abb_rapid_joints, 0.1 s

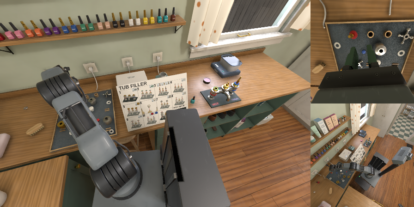R joints 54 53 64 -7 45 20, 422 -537 143, 11 -31 -94, -94 -35 0, 26. Torso joints 579. Base. Head -95 52. Camera -66 91 740, -5 -61 -79, -100 9 0
MoveAbsJ [54.5,53.1,64.0,-7.3,44.5,19.6], vmax, fine, tool0;
g_MoveTo 25.6;
Set_torso [578.6];
Set_base [0.0,0.0,0.0];
Set_head [-94.9,51.9];

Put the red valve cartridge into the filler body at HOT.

MoveAbsJ [52.2,59.2,57.0,-8.0,44.9,21.8], vmax, fine, tool0;
g_MoveTo 26.0;
Set_base [0.1,0.0,0.0];
Set_head [-94.8,52.0];
